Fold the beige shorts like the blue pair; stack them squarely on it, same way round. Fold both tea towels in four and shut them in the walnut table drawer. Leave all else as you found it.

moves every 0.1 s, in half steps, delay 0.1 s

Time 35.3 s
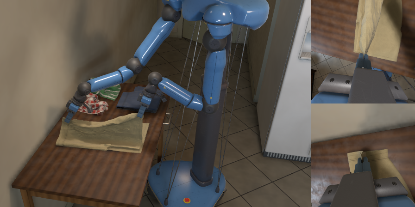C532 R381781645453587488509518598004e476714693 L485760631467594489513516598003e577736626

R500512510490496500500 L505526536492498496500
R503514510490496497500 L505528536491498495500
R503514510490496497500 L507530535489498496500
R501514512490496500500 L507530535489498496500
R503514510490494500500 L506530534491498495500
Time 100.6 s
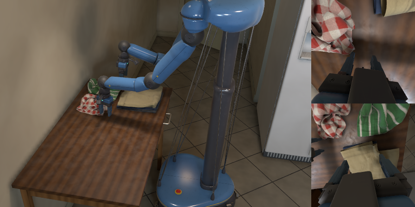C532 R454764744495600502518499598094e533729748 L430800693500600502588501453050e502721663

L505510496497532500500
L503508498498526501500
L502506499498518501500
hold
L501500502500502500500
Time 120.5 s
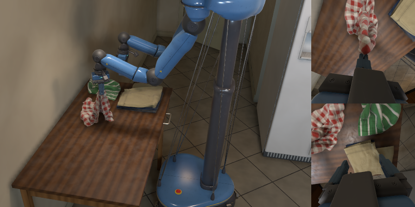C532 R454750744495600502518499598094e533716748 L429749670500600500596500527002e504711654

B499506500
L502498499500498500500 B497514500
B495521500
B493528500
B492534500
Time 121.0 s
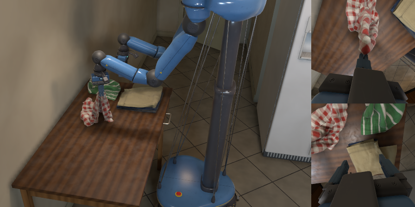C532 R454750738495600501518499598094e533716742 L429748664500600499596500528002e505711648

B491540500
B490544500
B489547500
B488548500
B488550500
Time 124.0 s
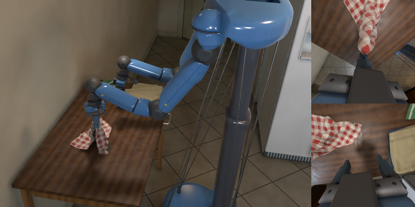C532 R454760677486599503518500598074e540717672 L433748591500600500596500528002e508711575

R481552570502500516500
R481552570502500516500
R481552570502500516500
R482548568502500516500
R485538555503500513500
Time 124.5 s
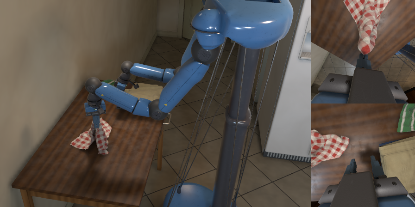C532 R449774697472596505517500598045e543718677 L433748591500600500596500528002e508711575

R489528539503502510500
R495514519
R499504506501500502500
hold
hold
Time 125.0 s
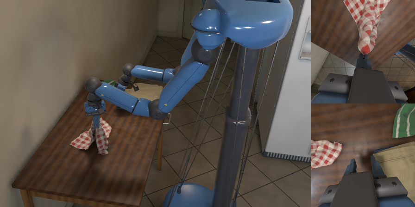C532 R447780704466594506518500598045e543718679 L433748591500600500596500528002e508711575

B500499500
R500498500 L501500504 B501499501
L502500509500502500500 B501499503
L500498510 B502500505
L501498512500502500500 B502500507
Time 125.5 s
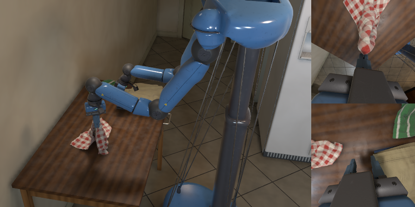C532 R446780704466594506517500598045e543718679 L433748591500600500596500528002e508711575

L503500513500504500500 B503500508
L502500516500504500500 B503499510
L503500520500504500500 B504499512
L504500525500506500500 B504499513
L505498526500506500500 B505499514
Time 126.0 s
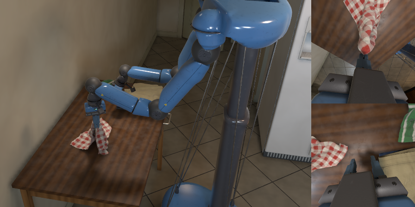C532 R441779699466594505514500599045e539718678 L433748591500600500596500528002e508710575

L504498528500506500500 B505498515
L505500529500506500500 B505498516
L505500532500508500500 B506499518
L506498534501508502500 B506499519
L507498535503508500500 B506499520
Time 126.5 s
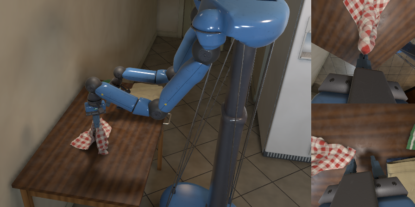C532 R433779691466594503507500600045e532718677 L433748591500600499596500527002e508710575

L507500538502508499500 B507498521
L507500538500508500500 B507498521
L506500541500508500500 B507498522
L508500542500510500500 B507498523
L508498539500510500500 B508498523
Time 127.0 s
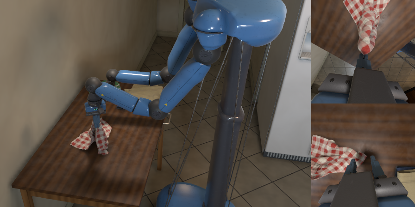C532 R423780680466594500499500600045e524718674 L433748591500600500596500528002e508710574

L508498539500510500500 B508498523
L508500542500508500500 B508499524
L508500542500508500500 B508499524
L508500542502510499500 B508498523
L508500542502510499500 B508498523
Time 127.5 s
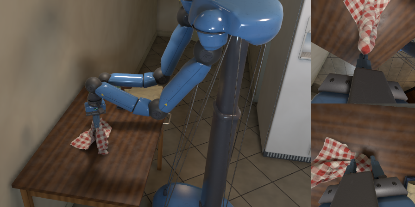C532 R414780667466594497490500599045e514718670 L433748591500600500596500528002e508710574

L508498542500510500500 B507498523
L508498539501510502500 B507498523
L508498539501508502500 B507498522
L508498539500508500500 B507498522
L505500536500508500500 B507499521
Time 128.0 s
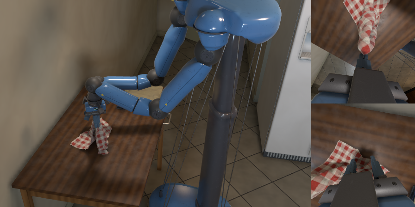C532 R406780653466594494481500598045e506718666 L433748592500600500596500528002e509709573

L507500535500508500500 B507499520
L506500534500508500500 B506499519
L505498532500508500500 B506498518
L506498531500506500500 B506498517
L505498529500506500500 B505499516
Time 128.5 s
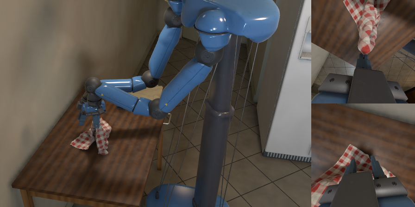C532 R400780641467594491474500596045e499718661 L433748591500600500596500527002e508709573

L504500525500506500500 B504499514
L504500522500506500500 B504499513
L506500521 B504499512
L504498518500504500500 B504499510
L502498516 B503499508
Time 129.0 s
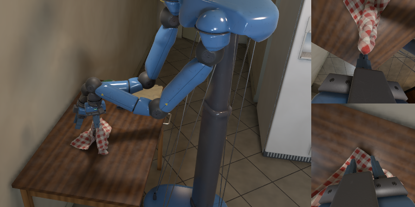C532 R397780633467594489469500595045e494718657 L433748591500600499596500528002e509708573

L503500513500502500500 B502499507
L502500509 B501500506
L502498506501502502500 B501500504
L502498503
hold
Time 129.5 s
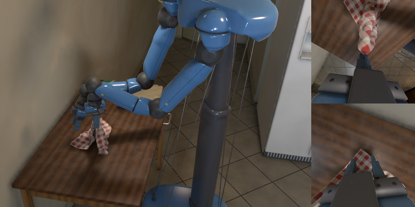C532 R395780629468594489466500594045e492718656 L433748591500600500596500528002e509708573

hold
hold
hold
hold
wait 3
R500506500e500506500 L500506500e500506500
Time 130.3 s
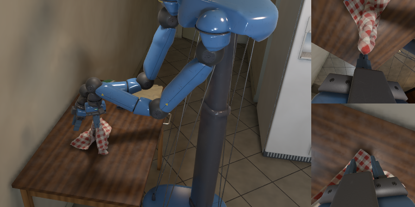C532 R395780629468594489467500594045e492718656 L433748591500600500596500528002e509708573

R500520500e500522500 L500520500e500522500
R500536500e500536500 L500536500e500536500
R500546500e500542500 L500546500e502542499
R500548500e500540500 L500548500e503542500
R500544500e500540500 L500544500e502540499
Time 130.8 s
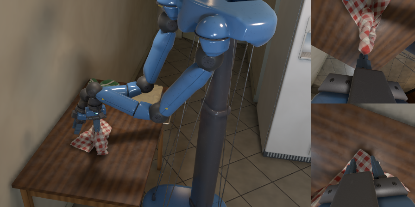C532 R395787629468594489467500594045e492725656 L433756591500600500596500528002e509715573

R500532500e500540500 L501532502e500540500
R500516500e501530502 L503516500e498528501
hold
hold
L500500500
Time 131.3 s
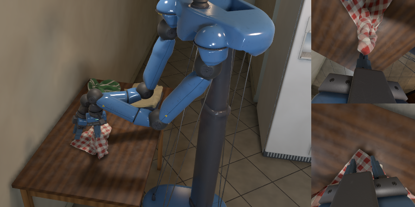C532 R395795629468594489466500594045e492733656 L433763591500600500596500528002e509724573

hold
hold
hold
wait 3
R502498499503494500490
R502496499506484501500
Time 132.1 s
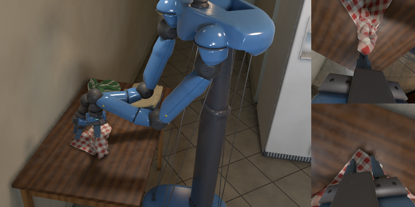C532 R395795629468594489466500594045e492733656 L433763591500600500596500528002e509723573

R499496498510476500500
R498496497513472500500
R498496497513468500500
R499498498513468500500
R499498498514468502500
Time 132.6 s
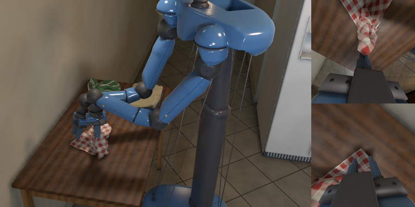C532 R395794628470595490443490582035e490732655 L433763591500600500596500528002e509723573

R498496497516468501500
R499496496514468499500
R499498496513468500500
R499498498514468502500
R499498498514468502500
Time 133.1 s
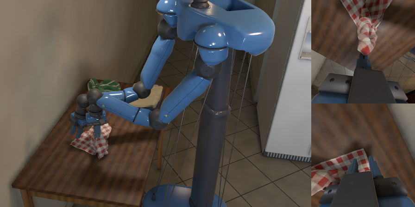C532 R394793628472596495421480558035e487731654 L433763591500600500596500528002e509723573

R499498498513468500500
R498498497513468500500
R498498497513468500500
R498500497514468499500
R499500498516470501500
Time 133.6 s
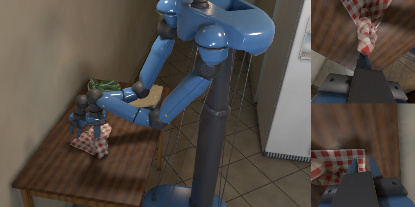C532 R394793627473596499407475528035e486730652 L433763591500600500596500528002e509723573

R499498498514470502500
R499498498513468500500
R498500497512468499500
R498500497512468499500
R498500497510468497500
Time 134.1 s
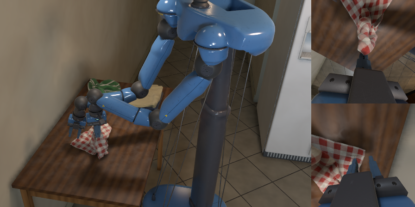C532 R393793626473596503404473495035e484729651 L433763591500600500596500528002e509723573

R498500497510466497500
R498500497510466497500
R499502496512468496500
R499502496512468496500
R498502497510468497500
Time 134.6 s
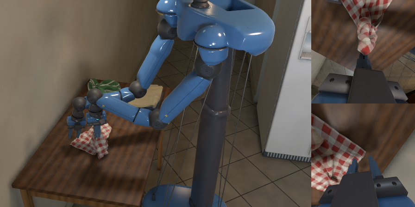C532 R392793625476597505410479461035e482728649 L433763591500600500596500528002e509723573

R499502498509468495500
R499502498509468495500
R498504497510468497500
R498504497512466496500
R499504498512466496500
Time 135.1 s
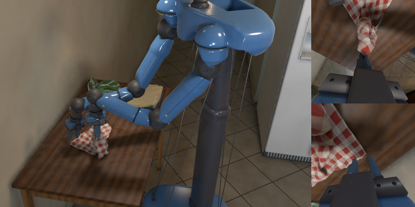C532 R392794625478597507426488433035e480727648 L433763591500600500596500528002e509723573

R499506498510468497500
R500506497510468497500
R500506500510468497500
R500510500510470497500
R500520500506480498500
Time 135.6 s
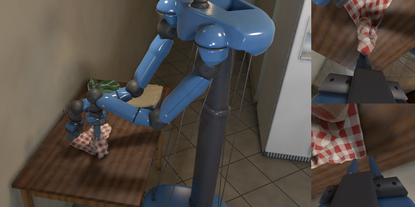C532 R392796624478597510451498413035e478726647 L433763591500600500596500528002e509723573

R500530500
R500532500
R502526499
R503514500
hold
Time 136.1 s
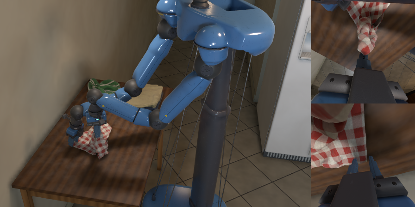C532 R392804624479597511456500410035e476724646 L433763591500600500596500528002e509723573

hold
hold
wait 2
R499500498
hold
hold
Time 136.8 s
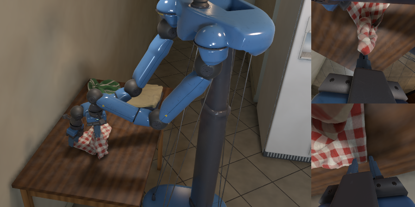C532 R391804624478597511456500410035e476724646 L433763591500600500596500528002e509723573

hold
R500500500
R500502500
R500504500
hold
R502502499
R502502499
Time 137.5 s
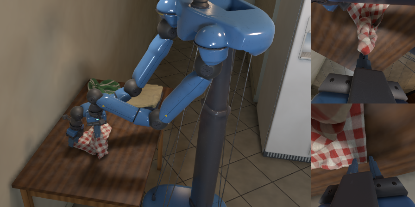C532 R391805624478597511456500410035e475724646 L433763591500600500596500528002e509723573

R500502500
R500502500
hold
hold
hold
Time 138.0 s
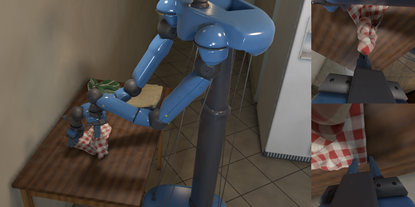C532 R392805624478597511456500410035e475724645 L433763591500600500596500528002e509723573

R500500500
R500502500
R500504500
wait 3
R501504502500500500483
hold
hold
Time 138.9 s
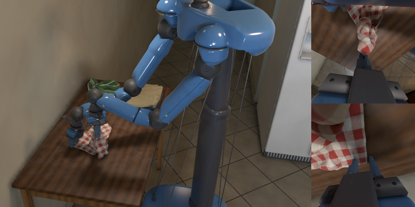C532 R391805624478597511456500410035e475723645 L433763591500600500596500528002e509723573

hold
R500504500500500500497
R500504500500500500491
hold
R502504499500500500509
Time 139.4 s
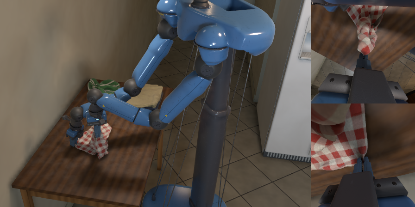C532 R391805624478597511456500410009e475723645 L433763591500600500596500528002e509723573

hold
hold
hold
hold
hold
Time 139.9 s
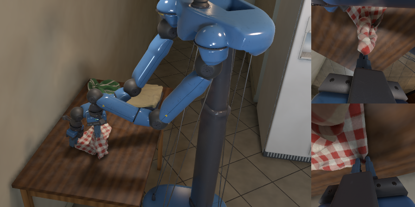C532 R391805624478597511456500410018e475723645 L433763591500600500596500528002e509723573

R502506503
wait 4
R501506502500500500491
R501506502500500500491
R502506503500500500491
hold
R503506500500500500495
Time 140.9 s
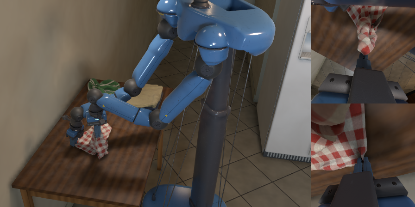C532 R391805624478597511456500410007e475723645 L433763591500600500596500528002e509723573

hold
hold
hold
R501506502
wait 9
R506490508497504500500 L500500497500500503500
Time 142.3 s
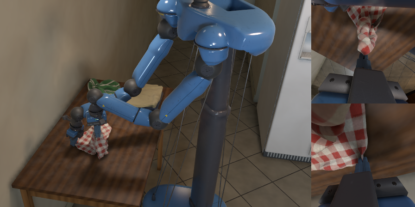C532 R391805624478597511456500410002e475723645 L433763591500600500596500528002e509723573

R510472513493510501500 L504498492498498504500
R514450517491514502500 L506496488496498508500
R520432522490518503500 L508492484496498511500
R522426521487520503500 L509490483496498511500
R521426517487520503500 L506486482496496511500
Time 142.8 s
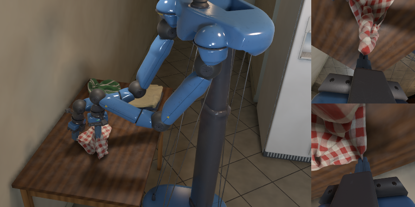C532 R394795628477597507447493416002e483729650 L434763588494600498596506529002e513726572

R516428511486520505500 L504486479495496514500
R515428506485520507500 L500484477495498516500
R517426502483518508500 L500478474494498518500
R518424501481518512500 L499470473492498519500
R520426500481518512500 L498464468492500519500
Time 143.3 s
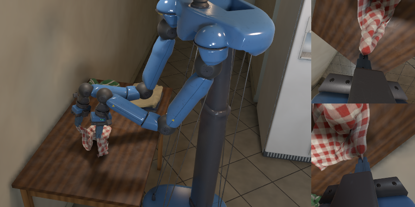C532 R399774630472596497433478429002e491733654 L435758582480598493593521531002e519729570

R520424497481518512500 L497458467493500521500
R519424495481518512500 L494454466493498521500
R519424495481518512500 L493450465493498521500
R519424495481518512500 L493446465493498521500
R518424496481518512500 L493444468492498522500
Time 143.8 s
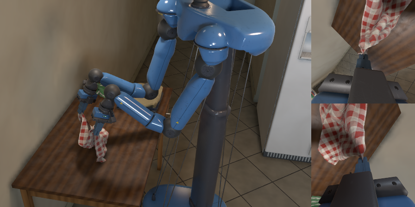C532 R405753629459590487426458447002e499735657 L434746573462591487587540529002e524732568

R512422496480518513500 L492442471490500520500
R510422497481518512500 L492440473492498519500
R506422498483516514500 L491440479493498521500
R500422497484514515500 L491440482493500521500
R496420498486508518500 L491436485492500522500
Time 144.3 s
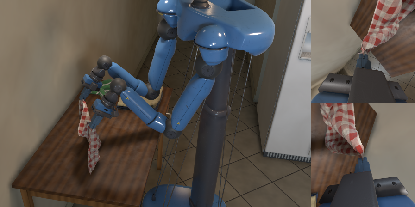C532 R408733629446582480425443467002e500735657 L431731566447582481578557527002e525732567

R493420498490502523500 L490432487491500525500
R493420498491500525500 L491430489491500525500
R492418499491500525500 L491426489491500525500
R490418500491500525500 L491420489491498525500
R490418500490500523500 L490418490491500525500
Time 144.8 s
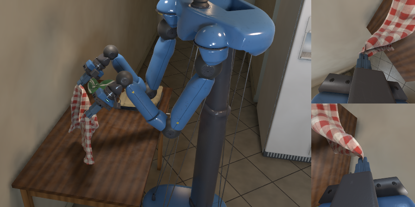C532 R407708628429565474439424478002e495734656 L429710562428565475561576522002e524731567

R487418500490500523500 L489416493491500525500
R484418499491500525500 L489412493490500523500
R483416501491500525500 L490410497490500523500
R483420501493500523500 L490410497491500525500
R484436499492500519500 L492426499493500521500
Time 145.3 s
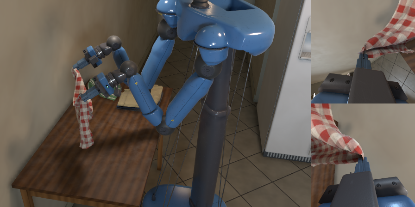C532 R403685628416545469458411485002e487731655 L426686560416545470543589515002e516728569

R489454499494500515500 L494446499495500514500
R494474499 L498470501498500507500
hold
hold
hold
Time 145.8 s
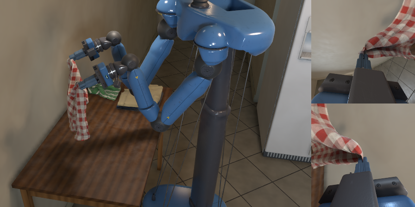C532 R400675628412534468468406488002e482728654 L424674560412535468533594512002e511725571

hold
hold
hold
hold
hold
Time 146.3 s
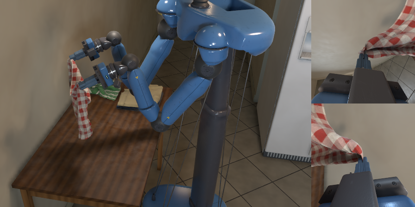C532 R400675628412534468468406488002e482729654 L424674560412535469533594512002e511725571

hold
hold
hold
hold
hold
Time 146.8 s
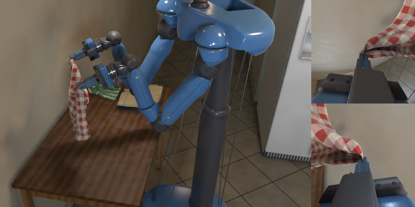C532 R400675628412534468468406488002e482729654 L425674560412535469533594512002e511725571

hold
hold
hold
hold
hold
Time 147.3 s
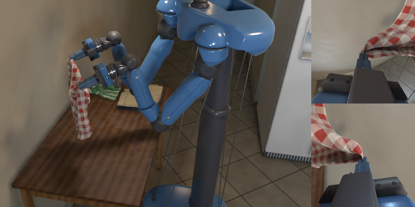C532 R400675628412534468468406488002e482729654 L425674560412535469533594512002e511725571

hold
hold
hold
hold
hold
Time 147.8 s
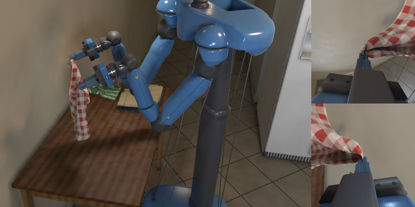C532 R400675628412534468468406488002e482729654 L424674560412535469533594512002e511725571

hold
hold
hold
hold
hold
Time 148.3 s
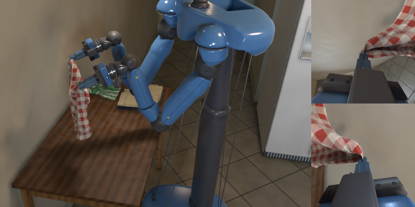C532 R400675628412534468468406488002e482729654 L424674560412535469533594512002e511725571

hold
hold
hold
hold
hold
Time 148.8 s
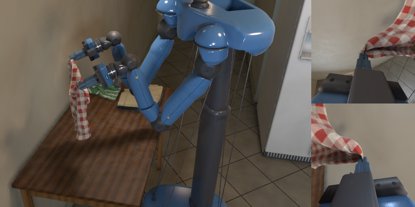C532 R400675628412534468468406488002e482729654 L425674560412535469533594512002e511725571

hold
hold
hold
hold
hold
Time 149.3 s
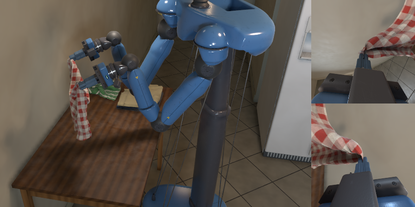C532 R400675628412534468468406488002e482729654 L425674560412535469533594512002e511725571

hold
hold
hold
R501510504500500497500 L505510496500500497500
R503522510502500493500 L507524492502500493500
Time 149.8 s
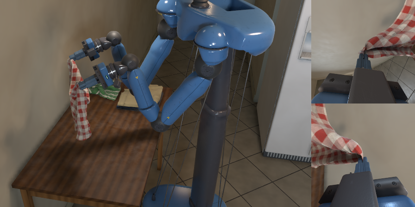C532 R400675628412534468468406488002e482729654 L425674560412535469533594512002e511725571

R502536516506500488500 L510536490504500489500
R502544519506500485500 L514546489506500485500
R502548519505500484500 L516550488506500485500
R502550519506500482500 L515550486506500485500
R502550519506500482500 L515550486506500482500
